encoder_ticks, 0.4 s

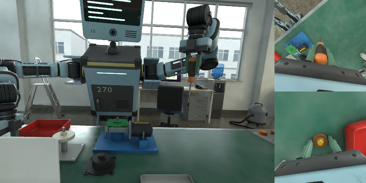R joints 118 60 -103 104 -95 76 -44, 495 -337 13, 1 0 -100, -100 2 -1, 52. L joints 150 64 -87 104 112 -115 -1, 430 362 329, -1 -1 -100, 72 69 -1, 29. Torso joints 376. Base. Camera 995 107 318, -99 6 -15, 5 100 4
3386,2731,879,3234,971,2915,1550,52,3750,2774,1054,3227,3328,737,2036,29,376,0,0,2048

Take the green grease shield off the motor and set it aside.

3386,2731,879,3234,972,2916,1550,60,3750,2773,1054,3227,3328,737,2036,0,376,0,0,2048
